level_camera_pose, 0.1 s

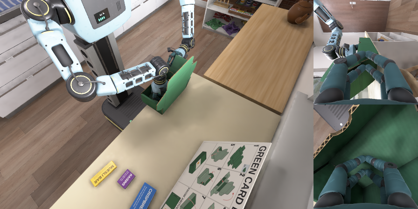R -12 686 472, 0 100 -1, 98 0 19, 0, tips 19 -6 130, 19 6 130, -19 5 131, -19 -7 131. L 50 656 669, -55 7 -83, 5 100 5, 0, tips 18 6 131, 19 -7 130, -19 -7 130, -19 6 130. Base. Camera 1443, -4 85 53, 100 5 0
R497671368500600499598500519000t500500500i500500500m500500500r500500500 L512664417445507417505600505000t500500500i500500500m500500500r500500500 B500500500

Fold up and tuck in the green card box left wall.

R497674368500600500598500519000t500504499i500494498m500494498r500508498 L508669412449501414501600501000t500498499i500503498m500503499r500496499
